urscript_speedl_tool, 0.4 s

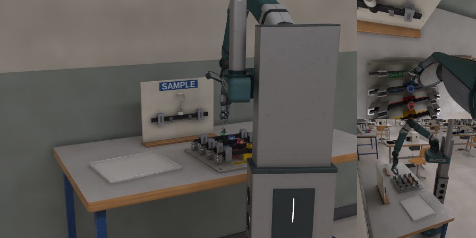R 193 439 1902, -18 80 -58, 24 60 76, 0, tips 15 46 123, 22 53 124, 5 49 124. Base. Camera 593, 0 23 97, 100 1 0

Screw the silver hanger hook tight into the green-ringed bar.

speedl(in_tool([0.012, 0.010, -0.006, 0.00, 1.27, 1.69]), a=5)
rq_move(255)
set_thumb([0.000, 0.000, 0.000])
set_index([0.000, 0.000, 0.000])
set_middle([0.000, 0.000, 0.000])
set_base([0.000, 0.000, 0.000])
